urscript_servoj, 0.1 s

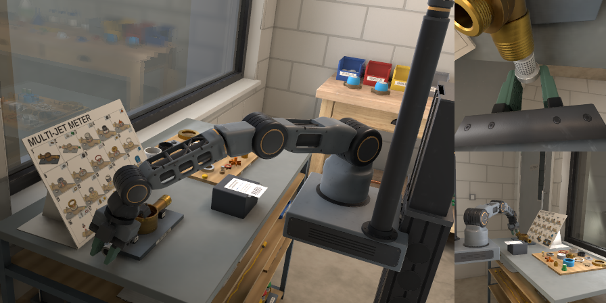R joints -50 75 37 -6 50 140, 523 520 44, 27 18 -95, -96 -3 -28, 29. Torso joints 523. Base. Camera -25 1240 694, 32 -86 -38, -92 -39 10
servoj([-0.8670, 1.3080, 0.6443, -0.1133, 0.8726, 2.4400])
rq_move(177)
set_torso([0.523])
set_base([0.000, 0.000, 0.0000])

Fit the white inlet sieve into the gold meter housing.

servoj([-0.8639, 1.3024, 0.6558, -0.1124, 0.8663, 2.4369])
rq_move(202)
set_base([0.000, 0.000, 0.0002])
